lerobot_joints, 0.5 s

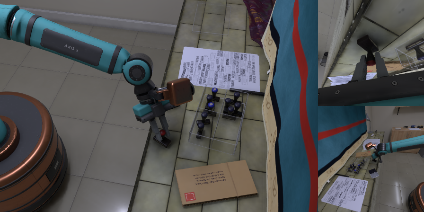R joints -44 17 89 -31 51 59, 738 527 895, 58 0 -82, 0 100 0, 19. Camera 1224 195 1750, -53 35 -77, 56 83 -1
{"j1.pos": -43.9, "j2.pos": 17.1, "j3.pos": 89.4, "j4.pos": -31.2, "j5.pos": 50.8, "j6.pos": 59.0, "grip.pos": 18}

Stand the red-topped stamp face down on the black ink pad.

{"j1.pos": -44.7, "j2.pos": 14.1, "j3.pos": 89.1, "j4.pos": -22.7, "j5.pos": 46.8, "j6.pos": 39.8, "grip.pos": 0}
